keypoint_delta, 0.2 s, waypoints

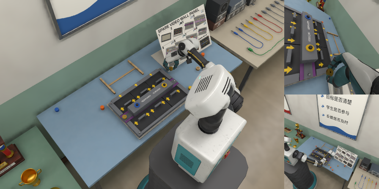R 172 1259 1070, 2 100 5, -100 2 0, 19, tips 14 27 124, 23 61 125, 7 61 125, -10 43 56, -22 42 51. Base. Camera 1367, -1 82 57, 100 1 0

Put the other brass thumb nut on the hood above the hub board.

R501500500485500500515500500t501518495i499495499m499488495r500500500l500500500 B520525466
